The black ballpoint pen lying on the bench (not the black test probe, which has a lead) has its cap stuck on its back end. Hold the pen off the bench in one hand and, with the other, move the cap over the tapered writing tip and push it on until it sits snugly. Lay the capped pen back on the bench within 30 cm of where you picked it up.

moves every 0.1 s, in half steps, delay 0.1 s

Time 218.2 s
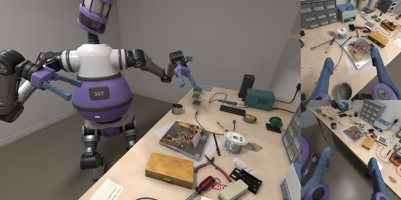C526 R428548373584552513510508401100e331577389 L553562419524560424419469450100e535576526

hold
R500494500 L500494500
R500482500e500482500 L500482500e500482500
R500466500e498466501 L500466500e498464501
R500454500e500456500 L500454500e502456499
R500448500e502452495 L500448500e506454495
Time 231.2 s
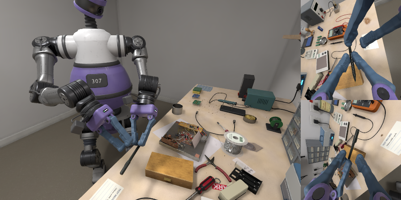C526 R481575327569565469440576527028e382557391 L489579331484568428409519538005e495583439

R526524485
R520518490
R513512496
R509508496e507488496
Re502492495
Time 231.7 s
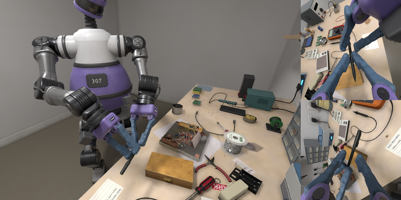C526 R486580324570565471441576527028e387553391 L489579331484568428409519538005e495583439

hold
hold
R500500500500500500472
hold
hold
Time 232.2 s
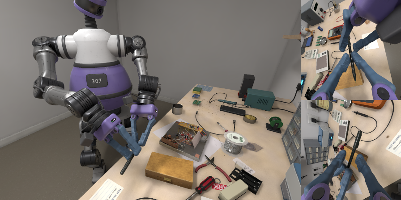C526 R487580323570565471441576527014e387552391 L489579331484568428409519538005e495583439

hold
R503500501 L498500501500500500506
L498502501
hold
hold
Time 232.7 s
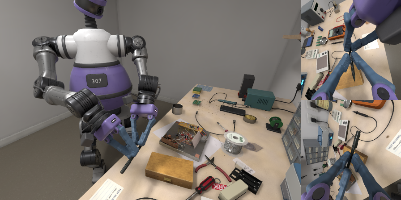C526 R487581323570565471440576527005e387552391 L489579331484568428409519538003e495583439

R500498500
R500500500 L500500500500500500519
hold
hold
hold
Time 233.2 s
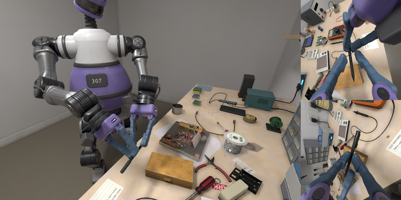C526 R487581323570565471441576527005e387552391 L489579331484568428409519538022e495583439

hold
L503502501
L505506502500502500500
L506510504500504500500
L506510504502504499500
L504508504
L504504503500502500500
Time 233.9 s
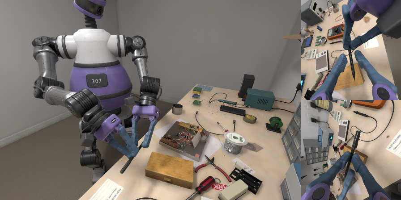C526 R487581323570565471441576527005e387553391 L490581332483568429410519540022e496584440

hold
L500502500
hold
hold
hold
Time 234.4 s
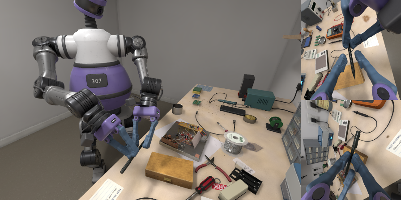C526 R487581323570565471441576527005e387553391 L490581332482568429411519540022e496584441

L500500500500500500478
hold
hold
hold
hold
hold
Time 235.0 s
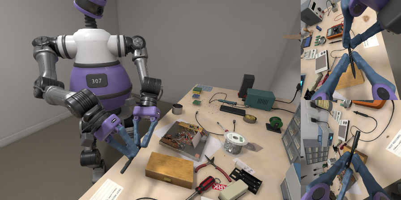C526 R487581323570565471441576527005e387553391 L490581332482568429411519540007e496584441

hold
hold
R500500500500500500513
hold
hold
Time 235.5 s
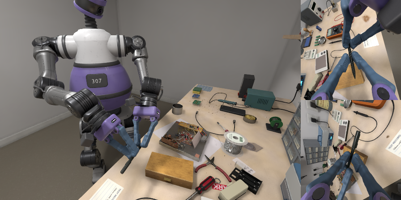C526 R487581323570565471441576527019e387552391 L490581332482568429411519540007e496584441

hold
R500500500498500501500
R502502499493504504500
R504504500491506504500e496500497
R504504500493504504500
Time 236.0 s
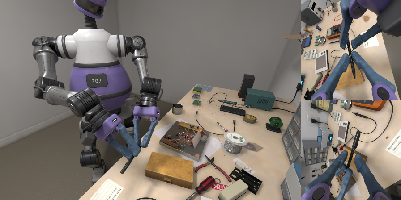C526 R487581324568565466439576525019e387553391 L490581332482568429411519540007e496584441

R502502499495502503500
Re496496496
hold
hold
R500500500500500500481
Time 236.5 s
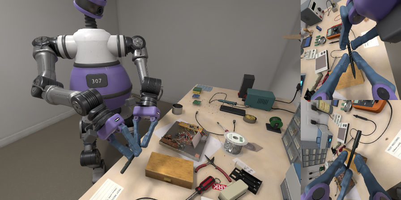C526 R488581323567565464439575524019e386552390 L490581332482568429411519540007e496584441

hold
hold
hold
hold
hold
hold
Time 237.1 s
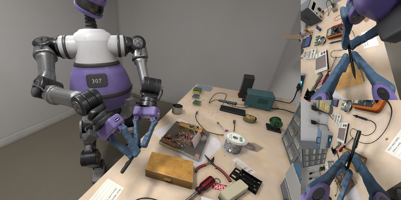C526 R488581323567565464439576524007e386552390 L490581332482568429411519540007e496584441

hold
L500500500500500500517
hold
hold
hold
hold
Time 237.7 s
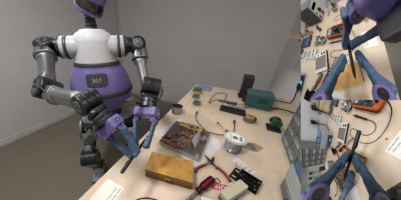C526 R488581323567565464439575524007e386552390 L490581332482568429411519540024e496584441

hold
L504500507498500501500
L514500529495500503500
L523502551491502504500
L526502556491502504500
R500500500495494503500 L521502548493502504500
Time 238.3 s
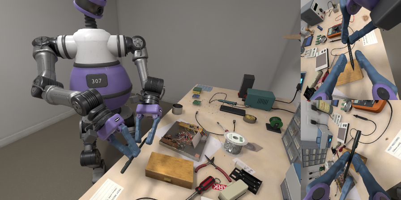C526 R488581323567565464439575524007e386552390 L494581341480564425410519540024e498588450

R500500500473474513500 L511502526495500503500
R500500500452454526500 L504500507498500501500
R500500500438440533500 L500500500
R499500498431432536500
R500500500429430537500
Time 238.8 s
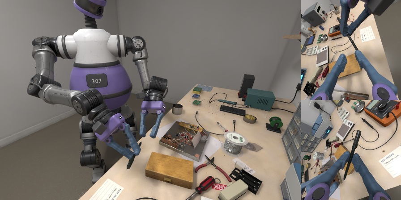C526 R488581323567565464426555462007e384549387 L496581345479562424410519540024e499589454

R500500500427428538500
R500500500427428538500
R499500498427430538500
R500500500428430540500
R500498500428428540500
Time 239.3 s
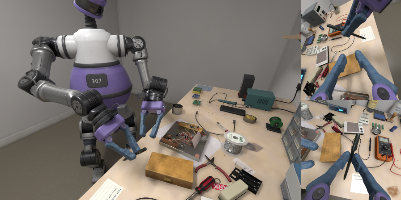C526 R488581323567565464460491409007e382543384 L496581345479562424410519540024e499589454

R498500501427428538500
R498502501427428538500
R500500500426428539500
R502498499429432537500
R500500500440442532500
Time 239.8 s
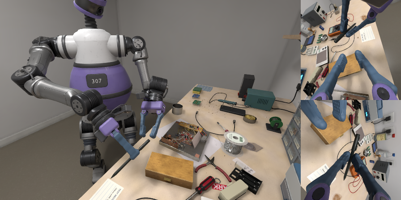C526 R488581323567565464540428443007e381538381 L496581345479562424410519540024e499589454

R500500500452452526500
R501500502470470517500
R501500502484484508500
R500500500493494504500
R499500498498498501500
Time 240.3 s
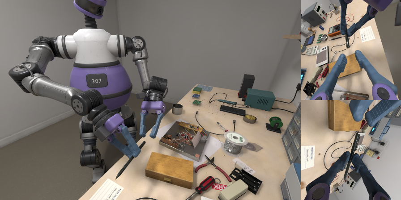C526 R488581323567565465561424476007e380536381 L496581345479562424410519540024e499589454

hold
hold
hold
L493500486
L487500469500502500500
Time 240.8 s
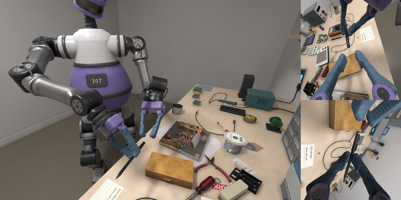C526 R488581323567565465561424476007e381536381 L495581343479562424410519540024e498589453

L482498455e498486465
L481498452498502501500
L483498461498502501500
L488498475
L494498487
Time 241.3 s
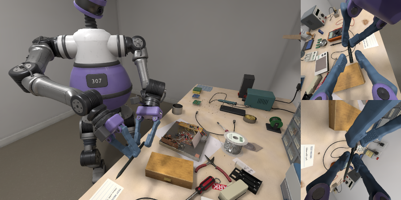C526 R488581323567565465561424476007e381536381 L491581333477561424411519542024e497586445

hold
L500500500
L500500500500502500476
hold
L502500499500500500500
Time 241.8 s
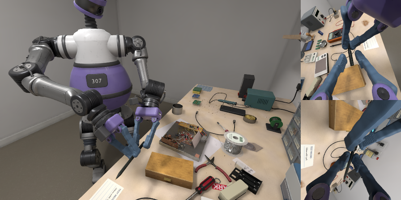C526 R488581323567565465561424476007e381536381 L491581332477561424411519542023e497585444

hold
hold
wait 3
L504500507
L508502516
L511502526
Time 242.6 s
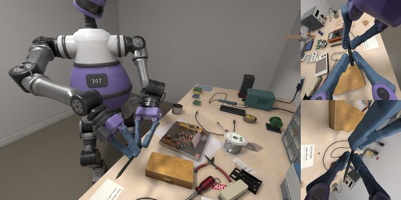C526 R488581323567565465561424476007e381536381 L491581333477561424411519542009e497586445

L513502531
L514502533
R500500500504504498500 L517502534
R500500500522522489500 L522504549
R501500502542542477500 L527504560e520514555
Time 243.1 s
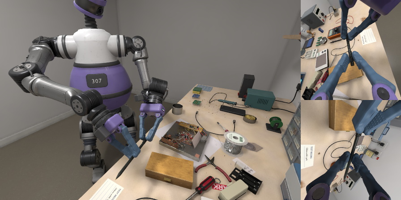C526 R487581323567565465559424471007e381537381 L495582342477561424411519542009e499589454

R501500502558558469500 L519502542
R500500500569566464500
R500502500573570462500
R499500498573572462500
R500500500573572462500
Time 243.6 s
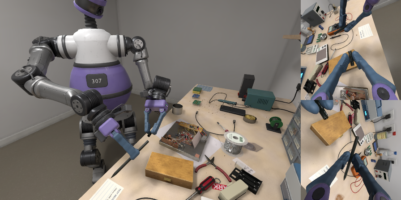C526 R488581323567565465501452413007e381541383 L499582350477561424411519542009e501590459

R500500500573572462500 L500500500
R500500500572572460500e506526513
R500500500572572460500
R500500500574570461500
R500500500573570462500
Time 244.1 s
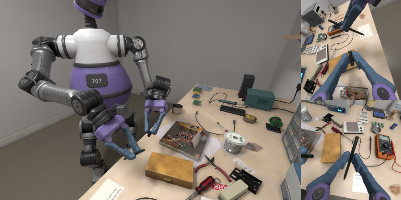C526 R488581323567565464436526427007e383547386 L499582350477561424411519542009e501590459

R500502500573572462500
R500500500571570463500
R500500500564562466500
R501500502551550473500
R500500500533534481500
